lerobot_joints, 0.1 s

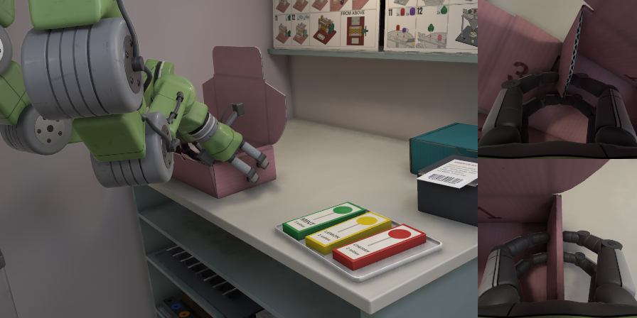R joints -54 -15 46 67 120 90 -62, 464 109 909, 64 -1 -76, 2 -100 3, 14, tips 18 -17 131, 18 13 131, -18 12 131, -18 -23 131. L joints 19 -35 51 86 153 96 -109, 448 311 886, 36 9 -93, 46 -88 10, 0, tips 18 10 131, 18 -5 131, -18 -2 127, -18 9 128. Torso joints 793. Base. Camera -109 -805 1273, 49 82 -29, 84 -53 -12
{"right_j1.pos": -54.4, "right_j2.pos": -14.9, "right_j3.pos": 46.3, "right_j4.pos": 66.8, "right_j5.pos": 120.3, "right_j6.pos": 89.8, "right_j7.pos": -62.1, "right_grip.pos": 11, "right_thumb_x.pos": 18.2, "right_thumb_y.pos": -16.9, "right_thumb_z.pos": 130.6, "right_index_x.pos": 18.4, "right_index_y.pos": 12.8, "right_index_z.pos": 131.1, "right_middle_x.pos": -18.4, "right_middle_y.pos": 12.3, "right_middle_z.pos": 131.2, "right_ring_x.pos": -18.4, "right_ring_y.pos": -22.7, "right_ring_z.pos": 130.9, "left_j1.pos": 18.6, "left_j2.pos": -34.6, "left_j3.pos": 50.9, "left_j4.pos": 85.7, "left_j5.pos": 153.0, "left_j6.pos": 96.0, "left_j7.pos": -109.3, "left_grip.pos": 0, "left_thumb_x.pos": 18.4, "left_thumb_y.pos": 10.1, "left_thumb_z.pos": 131.1, "left_index_x.pos": 18.4, "left_index_y.pos": -4.6, "left_index_z.pos": 131.4, "left_middle_x.pos": -18.4, "left_middle_y.pos": -2.0, "left_middle_z.pos": 127.1, "left_ring_x.pos": -18.4, "left_ring_y.pos": 8.6, "left_ring_z.pos": 127.6, "t1.pos": 793.3, "forward.pos": 0.0, "left.pos": 0.0, "turn_left.pos": 0.0}

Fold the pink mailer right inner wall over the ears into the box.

{"right_j1.pos": -54.3, "right_j2.pos": -14.5, "right_j3.pos": 46.2, "right_j4.pos": 66.4, "right_j5.pos": 120.2, "right_j6.pos": 89.9, "right_j7.pos": -62.2, "right_grip.pos": 0, "right_thumb_x.pos": 18.2, "right_thumb_y.pos": -6.9, "right_thumb_z.pos": 124.6, "right_index_x.pos": 18.4, "right_index_y.pos": -2.2, "right_index_z.pos": 121.1, "right_middle_x.pos": -18.4, "right_middle_y.pos": -2.7, "right_middle_z.pos": 121.2, "right_ring_x.pos": -18.4, "right_ring_y.pos": -4.7, "right_ring_z.pos": 121.9, "left_j1.pos": 19.2, "left_j2.pos": -34.8, "left_j3.pos": 48.7, "left_j4.pos": 85.4, "left_j5.pos": 154.9, "left_j6.pos": 92.7, "left_j7.pos": -108.5, "left_grip.pos": 0, "left_thumb_x.pos": 18.4, "left_thumb_y.pos": -3.4, "left_thumb_z.pos": 121.4, "left_index_x.pos": 18.4, "left_index_y.pos": 15.0, "left_index_z.pos": 116.0, "left_middle_x.pos": -18.4, "left_middle_y.pos": 13.8, "left_middle_z.pos": 117.0, "left_ring_x.pos": -18.4, "left_ring_y.pos": -11.2, "left_ring_z.pos": 116.5, "t1.pos": 792.1, "forward.pos": -0.1, "left.pos": 0.2, "turn_left.pos": 0.0}
